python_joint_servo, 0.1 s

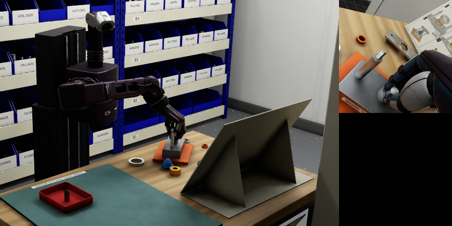R joints 122 61 -109 122 80 -64 50, 473 -177 70, 0 0 -100, 97 25 0, 5, tips 12 29 104, 20 45 106, 5 49 105, -9 35 48, -18 35 43. Torso joints 505. Base. Camera 1176 -1876 759, -37 87 -31, 91 40 4
arm.servo_j([2.130, 1.066, -1.905, 2.126, 1.401, -1.124, 0.873])
arm.gripper.move(0.005)
arm.move_thumb(0.012, 0.029, 0.104)
arm.move_index(0.020, 0.045, 0.106)
arm.move_middle(0.005, 0.049, 0.105)
arm.move_ring(-0.009, 0.035, 0.048)
arm.move_little(-0.018, 0.035, 0.043)
torso.move(0.505)
base.move(0.000, 0.000, 0.000)

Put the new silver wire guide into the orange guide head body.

arm.gripper.move(0.000)
arm.move_thumb(0.013, 0.036, 0.102)
arm.move_index(0.019, 0.042, 0.104)
arm.move_middle(0.005, 0.044, 0.103)
arm.move_little(-0.018, 0.034, 0.044)
